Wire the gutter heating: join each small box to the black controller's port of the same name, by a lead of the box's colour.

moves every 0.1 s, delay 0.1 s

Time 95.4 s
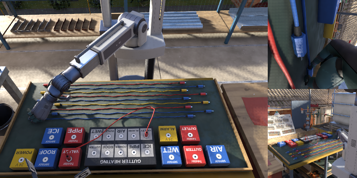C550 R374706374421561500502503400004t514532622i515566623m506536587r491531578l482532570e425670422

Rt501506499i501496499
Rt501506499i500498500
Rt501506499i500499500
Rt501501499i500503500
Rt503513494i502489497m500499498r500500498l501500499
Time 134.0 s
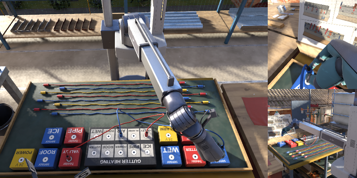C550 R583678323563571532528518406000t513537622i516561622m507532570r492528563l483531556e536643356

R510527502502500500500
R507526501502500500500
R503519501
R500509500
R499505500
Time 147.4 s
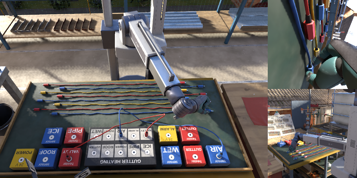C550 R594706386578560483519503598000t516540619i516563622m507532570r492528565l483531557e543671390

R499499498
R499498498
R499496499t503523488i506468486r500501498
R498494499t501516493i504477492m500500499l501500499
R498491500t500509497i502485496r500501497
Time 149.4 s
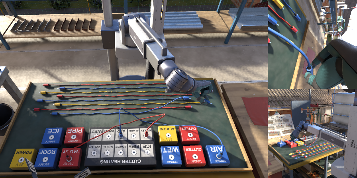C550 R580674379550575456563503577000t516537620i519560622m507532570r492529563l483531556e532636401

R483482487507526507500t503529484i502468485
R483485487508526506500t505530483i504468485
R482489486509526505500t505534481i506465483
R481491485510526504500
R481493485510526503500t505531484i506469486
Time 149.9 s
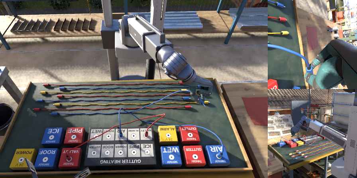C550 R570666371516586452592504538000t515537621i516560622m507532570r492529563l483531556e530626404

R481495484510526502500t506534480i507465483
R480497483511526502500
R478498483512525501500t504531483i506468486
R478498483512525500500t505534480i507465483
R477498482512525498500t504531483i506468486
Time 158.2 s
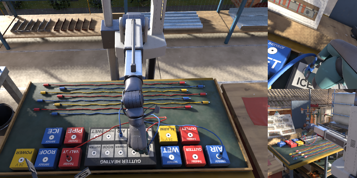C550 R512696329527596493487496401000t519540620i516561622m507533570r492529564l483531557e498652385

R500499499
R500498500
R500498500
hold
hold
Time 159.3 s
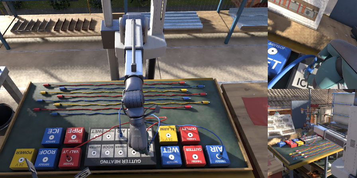C550 R512695329527596494487497401000t518537621i516564622m507533570r492529564l482530556e497650385

R477468504t500495500i500504501m500500501r500500501l501500501
R471462505t498492501m500502505r499501507l500500506
R466458507501500501500i499502500m500501510r499501506l500499507
R461458511501500504500t498496501m500500509l500501509
R456465517502499510500m499500508r500501503l500501505
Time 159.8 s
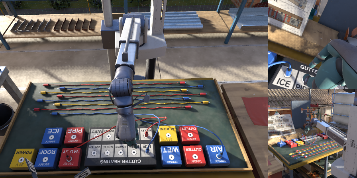C550 R497675333525597494487497401005t517530621i515567623m507534577r492530570l483530562e484632388

R453476522503498515500m499501505r500501503
R450484525503498518500t499500500r500501503l500501502
R449490527504498519500m500501503r500501503l500501502
R448494528504497520500m500501503r500501503l500501502
R448497528503497520500m500501502l500501502
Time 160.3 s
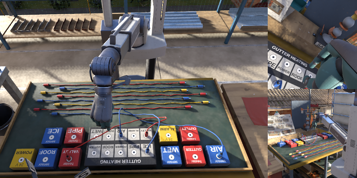C550 R469664346496600499491498400006t515529622i515566623m506535585r492531576l482531567e472622399

R448499528503497520500m500502502r500500502l500501504
R447501528503497520500
R447503527503498521500l500500502
R448504527503498521500
R449506528502497521500
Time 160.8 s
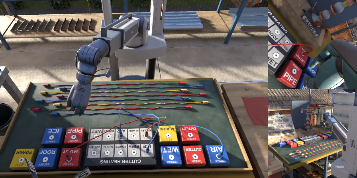C550 R439664361460592502497501400007t515529622i515566623m506537587r492532578l482532570e462624412

R448509528502497520500
R449517527502497520500
R452527525501497519500
R457537523501497517500
R462543520501498515500
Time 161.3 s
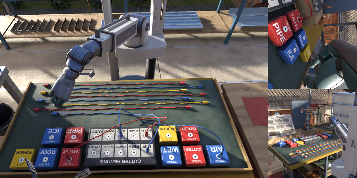C550 R410672376431572500502502400007t515529622i515566623m506537587r492532578l482532570e451641426

R473543515501498511500
R483540509500499507500
R491531504500499504500
R496522502
R499512501500500501500
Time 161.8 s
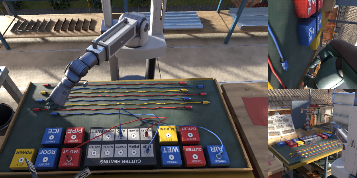C550 R399691382421561499504503400007t515529622i515566623m506537587r492532578l482532570e446659432

hold
R500500499
hold
R500502499
R500512499501501500500
R501523499
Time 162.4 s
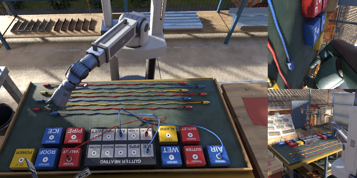C550 R398694382421561499504503400007t515529622i515566623m506537587r492532578l482532570e447661432

R501525499500501500500
R501520499
R501514499
R500510499
R500507499
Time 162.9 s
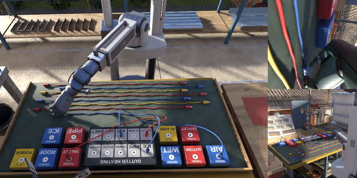C550 R399705382421561500503503400007t515529622i515566623m506537587r492532578l482532570e447669431

R500505499
R500503499
R500502499
Rt501505499i501497500m500499499r500500499
Rt502513496i502489498m500498496r500499496l501500497
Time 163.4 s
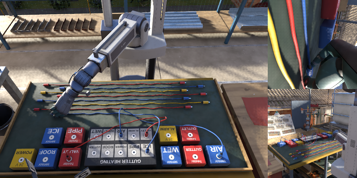C550 R399706382420561500503503400007t515530622i515566623m506536587r492532578l482532570e447670431

Rt502520493i503481495l502499496
Rt502514495i503483496m500498496r500499496
R500502500t501506498i502489497m500498496r500499496l502499496
Rt500503499i501492498m500498496r500499496l501499496
Rt501514494i503480494m500499496r500499496l501499496
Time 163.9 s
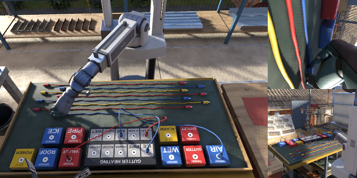C550 R399706382420561500503503400000t516538620i516564622m506533581r492530573l483531564e447670431

R500503500t504525487i506468487m500499496r500499496l501500497
Rt504527486i506466486m501499496r500499496l501500497
Ri506465485m501499496r500499496
R500504500i507466485m500499496r500499496l500500498
Rt504526486m500499496r500499496
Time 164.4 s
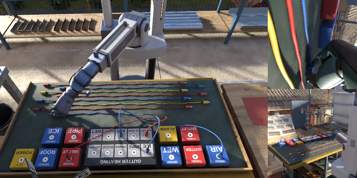C550 R399706382420560499503503400000t516540619i516562622m507532575r492528568l484530559e447671431

Rm500500497r500500496l500501498
hold
Rt504527485m500501498
Rm500501498r499501498
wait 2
R500503500
R500502500
R500501500
R500500500
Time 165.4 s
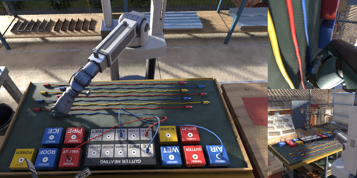C550 R399706382420561500503503400000t516540620i516562622m507533570r492529564l483531557e447670431

R500498500
R500496500t503525487i506469487m500500499r500500498
R500494499t502518492i504478493m500499499l501500500
R500492499t500510496i502486496l500500499
R501488499t501511495l501500500
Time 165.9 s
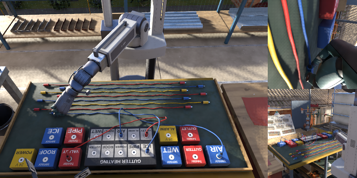C550 R399704382421561500503503400000t516538620i518560622m507532569r492529564l483531556e447668431

R502487499t502513495
R502491499
hold
hold
hold
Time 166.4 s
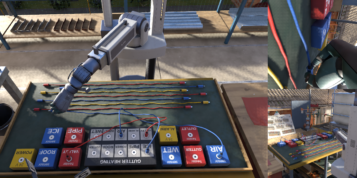C550 R399700382421561500503504400000t516537621i516560622m507532569r492529563l483531556e448665431

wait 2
R500501499
hold
Rt501514494i502488497m500501500l500500501
hold
Rt501516494i503485496
hold
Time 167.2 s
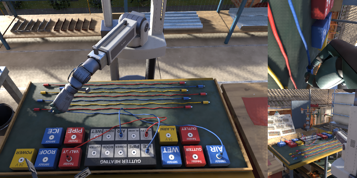C550 R399700382421561500503504400000t516537621i516561622m507533570r492529563l483531556e448665431

R501498499
R505488499500501497500t501518493l501500501
R507479498500503493500
R504478496500505488500
R500482494499506483500
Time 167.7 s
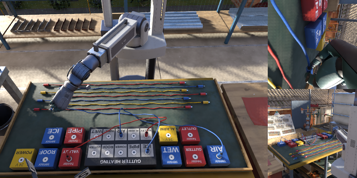C550 R402693382427569503499503400000t516537621i518560622m507533570r492529563l483531556e447656429

R498485492498508479500
R498485490498509476500
R498486489497509476500t503520491i501484495
R499486487496508476500
R500487485495508476500t503518492i501486496
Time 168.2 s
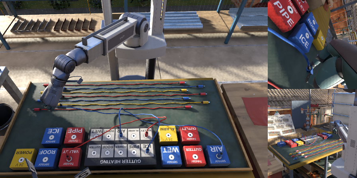C550 R402686376464593508484502401000t516538621i516561622m507533570r492529563l483531556e434641421

R499487484494509476500t503521490i503482494
R499488482493509477500t503519491i503483495
R498488480493508477500t502517493i502485496
R497489479492508477500
R495489478491509477500t502520491i503481494
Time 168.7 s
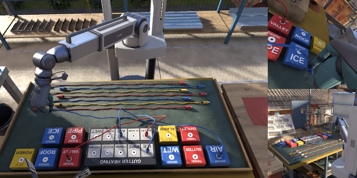C550 R403679366509600498469501405000t516538621i516561622m507533570r492529563l483531556e418634414

R493490477490508478500t502519491i503483495
R491491477489508478500
R489493476489508478500t502522489i503479493
R487498477489508479500t503525487i504476491
R489514483491506485500t504528484i505472489
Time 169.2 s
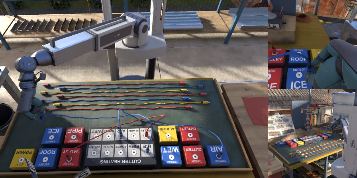C550 R400675353547585476454500411000t516538621i516561622m507533570r492529563l483531556e401638410

R494528491495503492500t504531482i506469487
R498528496498502497500t505533480i507465484
R500520499
R500510500t504530482i506468486
R500503499500500500500t503523489i504477492m500500499l501500500
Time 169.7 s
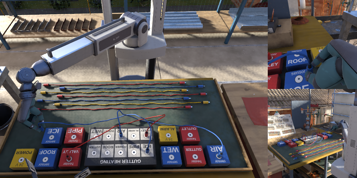C550 R398686350552580470451499413000t516539621i516561622m507533570r492529563l483531556e399650410

R501501499t502516493i503484495
hold
hold
Rl500500501
hold
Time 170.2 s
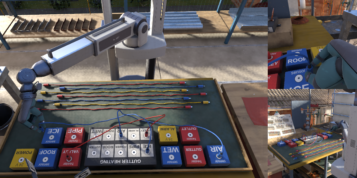C550 R398686350552580470451499413000t516539621i517562622m507533570r492529563l483531556e399650409

R505501497
R513504493500500499500
R518507491500500497500
R516509491500500497500
R511509494500500498500
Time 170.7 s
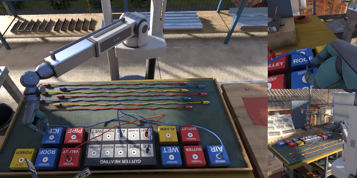C550 R404689347555578470451501413000t516539621i517562622m507533570r492529563l482531556e403653407

R505507497
R501506499
R500505500
R500504500
R500504499
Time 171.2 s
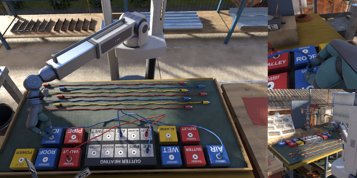C550 R406692347555578470451501413000t516539621i517562622m507533570r492529563l482531556e404656407

R500504499
hold
hold
hold
R500502500t502514494i501487497l501500501
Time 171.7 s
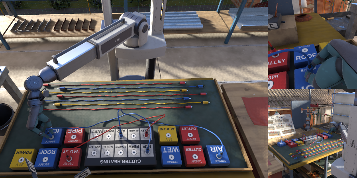C550 R405693346555578470451501413000t516539621i517562622m507533570r492529563l482531556e404657406

R501504500500500501500t501512495i500489497
R501504499501500502500t501510496i501489497
R501503499502500504500t501511496
R502501499505500509500t501512495i502487497
R503501498508500514500t501514494
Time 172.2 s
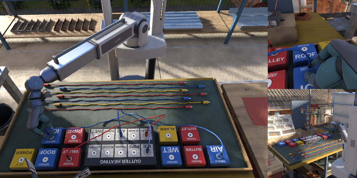C550 R405694347549583473451500413000t517538621i516562622m507532569r492529563l483531556e406656406

R504500497509500516500t501515493i502486496
R503500498509500516500t501516493i502485496
R503500498509500516500
R503500498509500515500
R502500499506500510500t500515493i502485496
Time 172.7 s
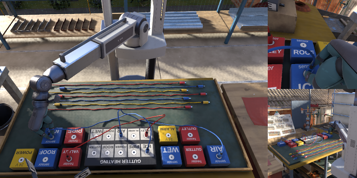C550 R406694346523597487451500413000t517539621i516562622m507532569r492529563l483531556e418649399

hold
hold
R500501499t500519491i503481494m500500501l501500502
R501502499499500500500t502529484i505469488m500500502r500501500
R501504500t504535478i507462482
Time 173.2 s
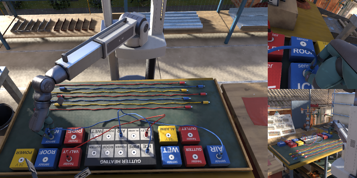C550 R406694346519597488451499413000t517539621i516562622m507532570r492529564l483531557e419649399

R500506500499500500500m500500501r500500499l501500501
R500508500t504535477i507462481m500500499
R501509500499500500500
R501509500500501501500
R501509500500503501500
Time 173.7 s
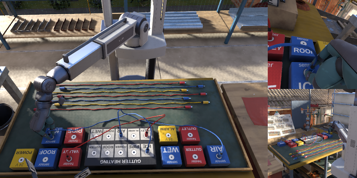C550 R406696346519597486451497413000t517540620i516562622m507532570r492529564l483531557e420651400

R501509499500509500500
R501509499501514499500
R502510499501517500500
R502510500501518500500t505533480i508461480
R502510500501518500500
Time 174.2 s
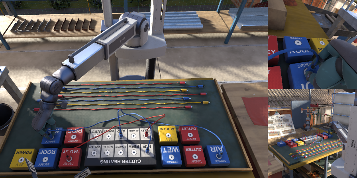C550 R406696346515597481431496428000t515541620i516562622m507532570r492529564l483531557e427651400

R501510499501517500500
R501510499501511500500
hold
hold
R500506500
